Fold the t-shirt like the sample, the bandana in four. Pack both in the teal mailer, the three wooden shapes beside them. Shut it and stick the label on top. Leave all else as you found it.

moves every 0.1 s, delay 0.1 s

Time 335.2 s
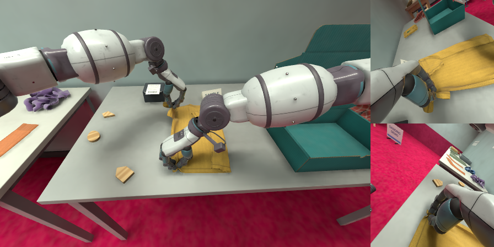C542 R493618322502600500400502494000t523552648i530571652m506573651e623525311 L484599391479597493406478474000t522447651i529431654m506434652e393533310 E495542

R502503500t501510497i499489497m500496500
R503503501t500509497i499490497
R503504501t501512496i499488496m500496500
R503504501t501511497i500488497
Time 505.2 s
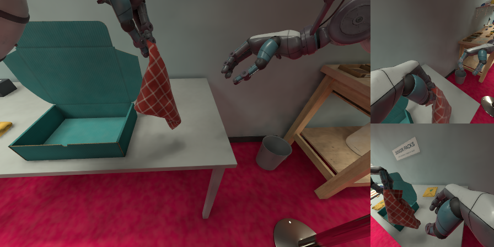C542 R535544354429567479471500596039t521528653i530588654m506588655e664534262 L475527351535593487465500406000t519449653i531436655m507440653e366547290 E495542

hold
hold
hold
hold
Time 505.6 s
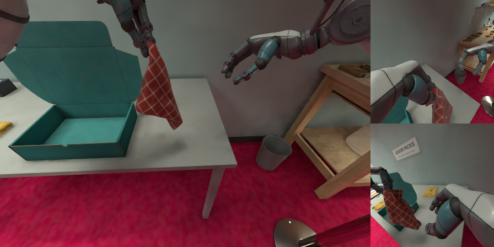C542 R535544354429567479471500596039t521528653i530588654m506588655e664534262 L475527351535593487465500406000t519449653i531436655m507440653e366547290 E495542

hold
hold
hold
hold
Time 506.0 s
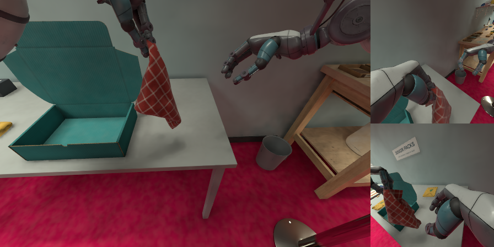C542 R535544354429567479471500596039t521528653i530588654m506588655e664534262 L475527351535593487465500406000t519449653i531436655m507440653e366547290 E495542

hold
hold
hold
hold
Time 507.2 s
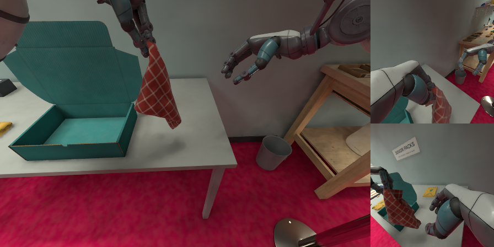C542 R535544354429567479471500596039t521528653i530588654m506588655e664534262 L475527351535593487465500406000t519449653i531436655m507440653e366547290 E495542

hold
R498499500 L501500500500503500500
R496497501499501501500 L501499501500506500500
R494495501499501503500 L501499502500509500500
R494495501499501503500i500499500m500499500 L501499502501512500500
R493495501500501503500 L501499502501513501500
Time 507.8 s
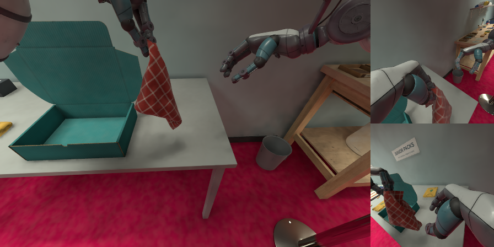C542 R533543354427565479472500596039t521528653i530588654m506588655e663534263 L475526351534593485458500409000t519449653i531436655m507440653e367547291 E495542

R493494502500502503500 L501499502501513501500
R493493502499502503500 L502499502500513501500e507499506
R493493501499502503500t500501500 L502499502500513500500
R492494501499502503500 L502498502501513500500
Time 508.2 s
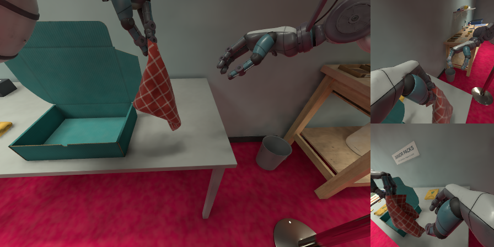C542 R530540355424562480474500597039t521528653i530587654m506587654e663533265 L476526352529593479440501420000t518449653i531436655m507440653e371548294 E495542

R492495501499502503500 L501500502501513501500
R492494502500501503500t500503500i500499500m500499500 L502499502500513501500
R493494502500501503500t500501500 L502498502500513501500
R493494502499502504500 L502498502501513501500
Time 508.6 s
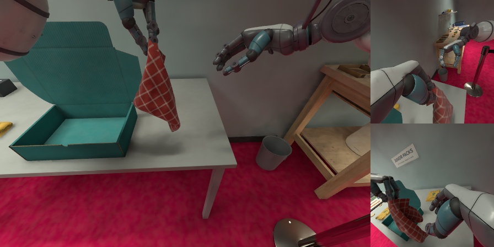C542 R527538355421559481476500597036t521530653i530587654m506587654e662533266 L476526353524594475426501433000t518449653i531436655m507439653e375549298 E495542

R493494501499502504500 L502499501501513501500
R493494501499502503500 L502499501500513501500
R493494501500501503500 L502499501500514501500
R492494501500501503500 L502499502501514500500
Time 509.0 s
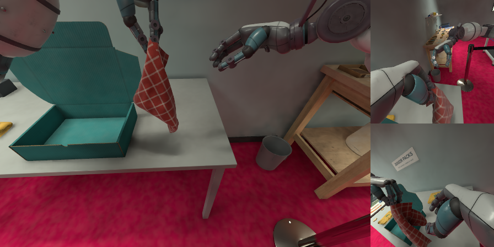C542 R524535356418555482479500598036t521530653i530586654m506586654e661533268 L477525353518594472415501448000t518449653i531436655m507439653e380549302 E495542

R492494501499502503500m500499500 L501499502501513501500
R492493501499502503500t500502500i500499500 L502499502500513501500
R493494501500502503500t500501500i500500501e498495503 L502498501500513501500
R493494502500501503500t500502500i500499500 L502499501501513501500
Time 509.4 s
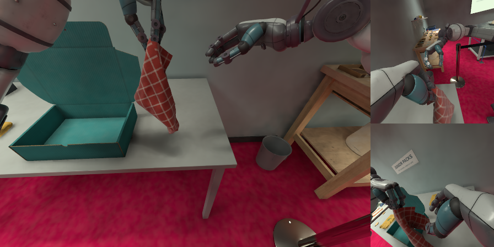C542 R520533357416551484481500598035t521530653i530586654m506586654e660532270 L477525354512595470406501465000t518448653i531436655m507439653e386548306 E495542

R493494501499501503500t500499500 L502498501501512501500
R494495501499501503500t500499500 L502499501500510501500e507491505
R496497501t500499500 L501499501500507501500
R498498500500501501500 L500499501500504500500e499492500
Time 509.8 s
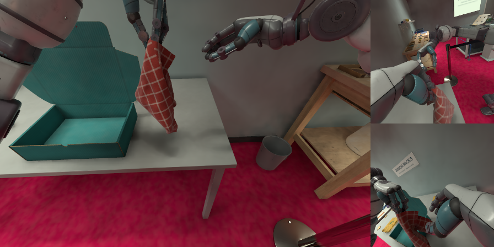C542 R518530357413547484482500598034t521530653i530585654m506585654e659531271 L478524354506595469402500481000t518448653i531436655m507439653e389545308 E495542

R499499500
hold
hold
hold
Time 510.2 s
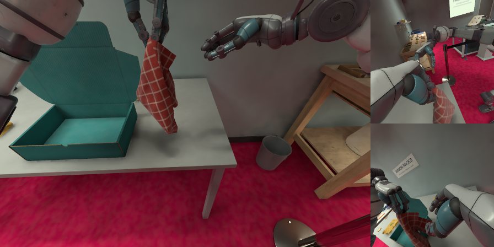C542 R517530357413547485483500599034t521530653i530585654m506585654e659531271 L478524354506595469401500483000t518448653i531436655m507439653e389544308 E495542

hold
hold
hold
hold
hold
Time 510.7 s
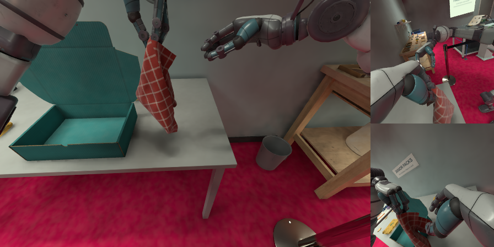C542 R517530357413547485483500599034t521530653i530585654m506585654e659531271 L478524354506595469401500483000t518448653i531436655m507439653e389544308 E495542

hold
hold
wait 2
R498500505500498501500i500501500
R495500510499496502500t500504500i500499500m500499500
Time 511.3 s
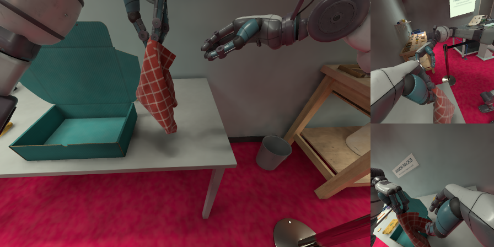C542 R517530357413547485483500599034t521530653i530585654m506585654e659531271 L478524354506595469401500483000t518448653i531436655m507439653e389544308 E495542

R491501515499493503500t500501500i500499500
R487502518498491504500t500503500
R483503517498489505500t500507498i500496499m500497499
R481502514498489506500t500501500i500499500m500498500
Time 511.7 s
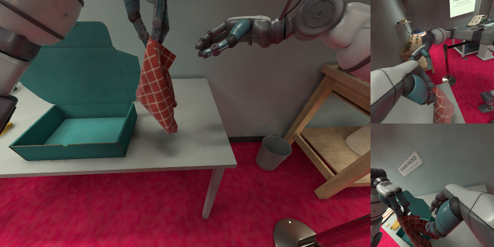C542 R512530364413542472470501595029t521534653i530584654m506584654e653536281 L478524354505595469401500483000t518448653i531436655m507439653e389544308 E495542

R480502510498489506500t500502500i500499500m500499500
R478503506498489506500t500497501i500502501e480516525 L500500499
R477504503498489506500t500499500i500501500e480516523
R477504501498490505500t500504499i500497499m500498499
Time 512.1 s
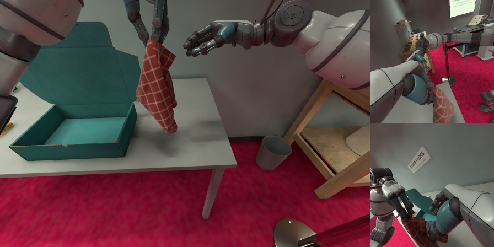C542 R503531366416534458455501589029t521534653i530584654m506583654e645543292 L478525354505595469401500483000t518448653i531436655m507439653e388544308 E495542

R478505498499494503500t500501500i500498500m500498500
R480506494t500503500i500498500m500499500
R481506490t500498501i500502501
R483506488t500499500i500499500m500499500
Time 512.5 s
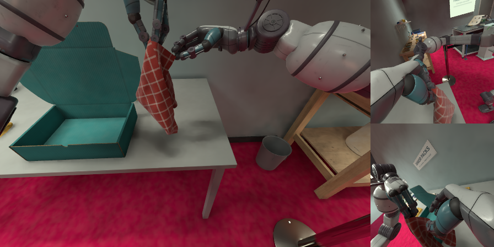C542 R496533364418531453450500587024t521537653i530581654m506581654e640546296 L478525354506595469401500483000t518448653i531436655m507439653e389544307 E495542

R487505491t500502500i500498500
R491504493t500500501i500499500
R495502497t500502500i500499500
Rt500499500
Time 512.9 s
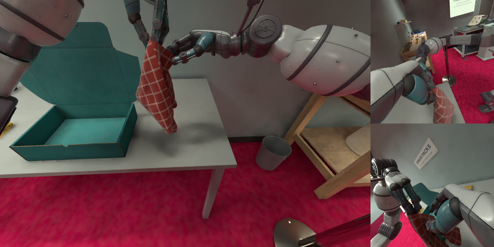C542 R490535361417531453451500587024t521536653i530581654m506580654e639546297 L478525354506595469401500483000t518448653i531436655m507439653e389544307 E495542

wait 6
Rt500502500i500499500m500499500
Rt500501500i500501500m500501500
Rt501507498i500496499m500498499
Rt500501500i500499500m500499500
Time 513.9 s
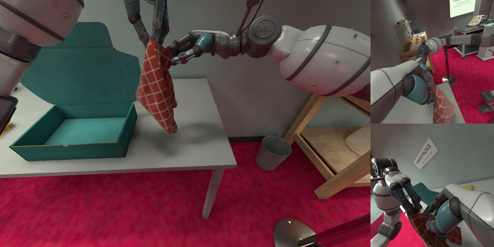C542 R490535361417531453451500587023t522537653i530580654m506580654e639546298 L478525354506595469401500483000t518448653i531436655m507439653e388544308 E495542

Rt500501500i501500500m500501500
Rt500508498i500496499m500498500
Rt501518494i500489496m500495498
Rt502520493i499487496m500493498
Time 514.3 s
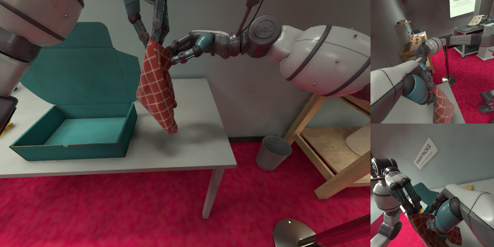C542 R490535361417531453451500587009t522547651i530574653m506578653e639546298 L478525354506595469401500483000t518448653i531436655m507439653e388544308 E495542

Rt499492503i500504502m500501501
Rt499488504i500508503
Rt500494502i500503501m500502501
Rt500494502i500502501m500500501
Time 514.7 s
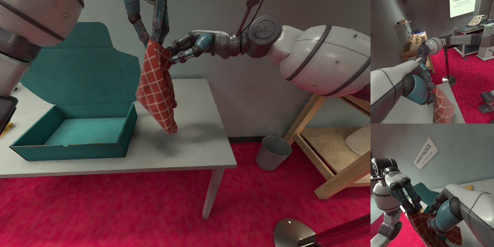C542 R490535361417531453451500587015t522542652i530577654m506578654e639546298 L478525354506595469401500483000t518448653i531436655m507439653e388544308 E495542

Rt500499501i500500501
Rt500498501i500503501m500501501
Rt500507499i500497499m500498499
Rt500501500i500497500m500498500
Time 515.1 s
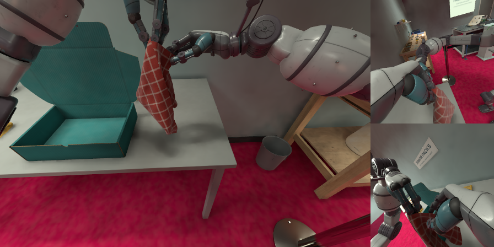C542 R490535361417531453451500587015t522542653i530577655m506578655e639546298 L478525354506595469401500483000t518448653i531436655m507439653e388544308 E495542

Rt500502499i500497499
Rt501506498i500495499m500497499
Rt500500501i500498500m500498500
Rt500497501i500502501m500499500
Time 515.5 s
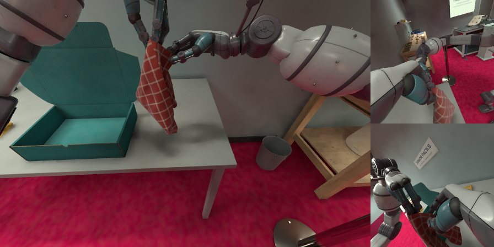C542 R490535361417531453451500587006t522547652i530572654m506574654e639546298 L478525354506595469401500483000t518448653i531436655m507439653e388544308 E495542

Rt500503499i500498499m500498499
Rt499500500i500499500m500499500
Rt500502500
Rt501508498i500495499m500498500
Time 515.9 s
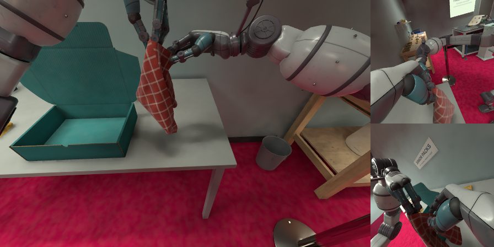C542 R490535361417531453451500587006t521546653i530572654m506573654e639546298 L478525354506595469401500483000t518448653i531436655m507439653e388544308 E495542

Rt502518494i500489496m500494498
Rt500497500i500502500m500501500
Rt500503499i500497499m500499500
Rt501513495i500491497m500497499
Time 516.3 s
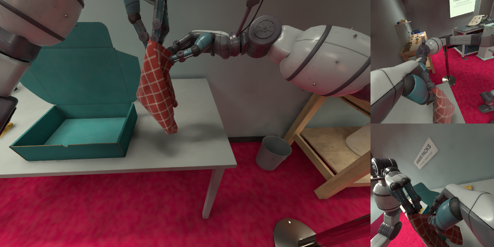C542 R490535361417531453451500587001t522549651i530570653m506572654e639546298 L478525354506595469401500483000t518448653i531436655m507439653e388544308 E495542

Rt503523491i500485494m500492497
hold
Ri499485494
hold
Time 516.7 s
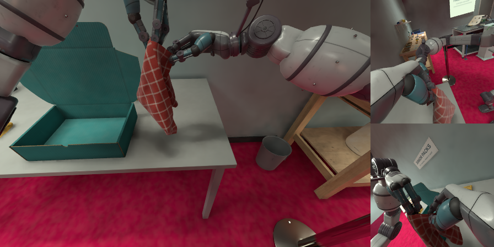C542 R490535361417531453450500587000t521554650i531569653m506567652e639546298 L478525354506595469401500483000t518448653i531436655m507439653e388544308 E495542

Rt504519492m501496498
hold
hold
Ri498485494
hold
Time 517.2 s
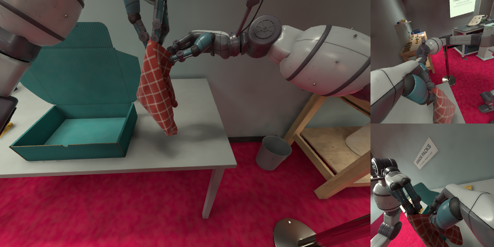C542 R490535361417531453451500587000t520554650i530569653m506567652e639546298 L478525354506595469401500483000t518448653i531436655m507439653e388544308 E495542

hold
hold
Ri500484494
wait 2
Rt504520492
hold
R501498500 L501499500500499500500
R504495500501501499500i499484493m500495498e503491498 L503496500499496500500
R507490499502502497500m500494498 L505492500498492499500
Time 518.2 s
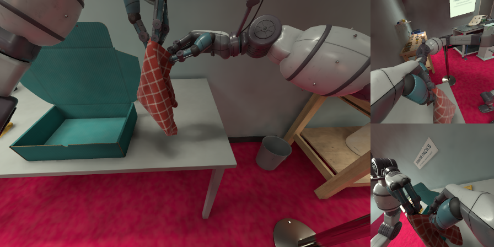C542 R490535361417531453451500587000t520555651i531568654m506567652e640545297 L478525354506595469402500482000t518448653i531436655m507439653e388544307 E495542

R510486499502503495500 L506489500498489498500
R511483498502503495500 L507487499498487498500
R511483499502503495500 L508487499497486498500
R511483499503504494500 L509487500497486498500
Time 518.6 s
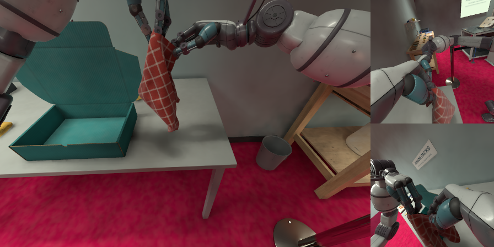C542 R494529360418537457454501589000t520555651i531568654m506567653e643537294 L481520354513594468406501466000t518448653i531436655m507439653e387542307 E495542

R512483500503504494500 L509487501497487498500
R512482499503503494500 L508487500497487498500
R511483499502503494500e505481493 L508487499497486498500
R511482499502504495500e504480493 L508487499497486498500
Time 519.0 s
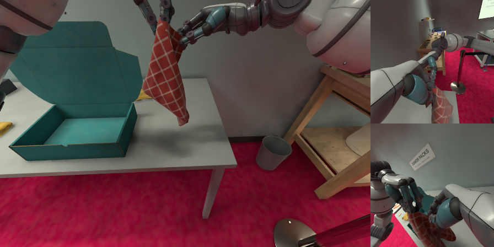C542 R499522360419546463458501591000t520555651i531568654m506566653e645530291 L485514354521592466414501449000t518448653i531436655m507439653e385539306 E495542

R511482498503504495500e505483492 L508487499498486498500
R511483498503503494500e504485493 L508488499498486498500
R511483499503503494500e504485493 L509487500497486497500
R510485500502503495500 L508489500497488498500
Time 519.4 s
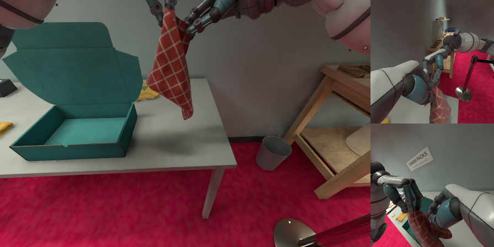C542 R504516360421553469463500593000t520555651i531568654m506566653e647524288 L489509354530590468426501432000t518448653i531436655m507439653e383536305 E495542

R507488500501502496500 L506491500498490498500
R505492500501501497500 L503494500499494499500
Rt504519492 L501497500
L500499500500499500500
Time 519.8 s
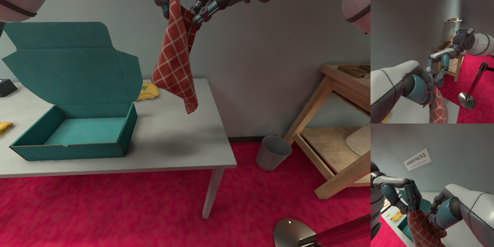C542 R507511360423557472466500594000t520555651i531568654m506566652e647521287 L491506354536588469435500424000t518448653i531436655m507439653e383534305 E495542

hold
hold
hold
hold
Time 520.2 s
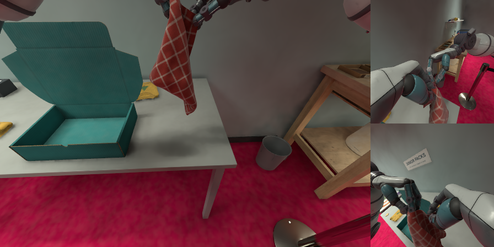C542 R507511360423558472466500594000t520555651i531568654m506566653e647521287 L491505354536588470435500424000t518448653i531436655m507439653e383534304 E495542

hold
hold
hold
hold
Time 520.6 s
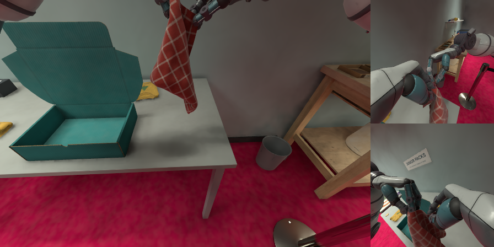C542 R507511360423557472466500594000t520555651i531568654m506566653e647521287 L491505354536588470435500424000t518448653i531436655m507439653e383534304 E495542

hold
hold
hold
hold
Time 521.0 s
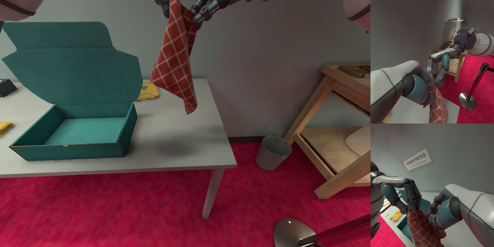C542 R507511360423557472466500594000t520555651i531568654m506566653e647521287 L491505354536588470435500424000t518448653i531436655m507439653e383534304 E495542

hold
hold
hold
hold
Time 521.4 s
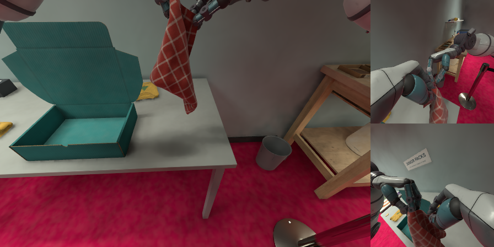C542 R507511360423557472466500594000t520555651i531568654m506566653e647521287 L491505354536588470435500424000t518448653i531436655m507439653e383534304 E495542

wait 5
R500499500501501499500 L497499500500499500500t506472488i498521491m500507497
R500499499501501498500 L494497499500498499500t505480493i498515494m500504498
R501498499501501496500 L489496498499497498500t504495498i499501499m499496500
R501498500502502495500 L486496497498496498500t504500500i500500499m500497501
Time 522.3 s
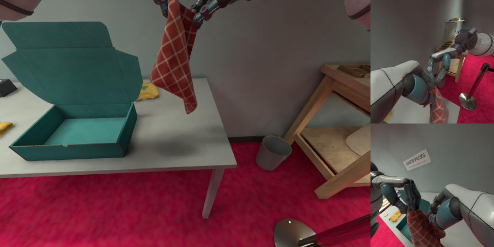C542 R507511360424559473467500594000t520555651i531568654m506566653e647520287 L490505354537588470437500423000t518449653i529435655m506439653e381534303 E495542

R502498500502502494500 L484498498498495498500t504504500i500497499m500494501
R503498500502502494500 L485499497498495497500t505502500i500500498m500497501
R504498500502502494500 L484499497498494497500t504505500i500497498m500495500
R503497500502502493500 L484500498498494497500t503503500i500498499m500498500e483502487
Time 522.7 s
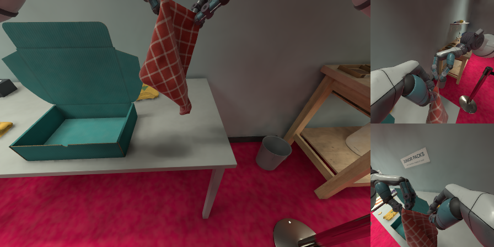C542 R508511360428566477469500595000t520555651i532568654m506566652e646517287 L484504353542586470442500418000t521452653i530432655m506433654e376536299 E495542

R502497499502501493500 L485503499498494497500t502506500i500496499m500495500e482504486
R502497500502501493500e497488500 L486506498498494497500t499503500e484508487
R502498500502502494500 L487509498498495497500t498505500i500495501m500494500
R503498500502502494500 L489511499499495498500t498502500i500498501m500497500
